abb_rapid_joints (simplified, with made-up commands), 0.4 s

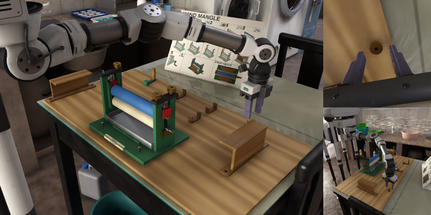R joints 0 95 117 49 68 73 -129, 873 -254 61, 1 0 -100, 99 -11 1, 44. Torso joints 661. Base. Camera 5 -724 609, 59 64 -49, 73 -68 0
MoveAbsJ [0.1,94.8,117.2,49.1,68.4,72.8,-128.8], v10, fine, tool0;
g_MoveTo 44.2;
Set_torso [660.6];
Set_base [0.0,0.0,0.0];

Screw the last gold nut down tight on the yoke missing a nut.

MoveAbsJ [0.3,92.0,116.8,48.3,70.4,71.2,-113.0], v80, fine, tool0;
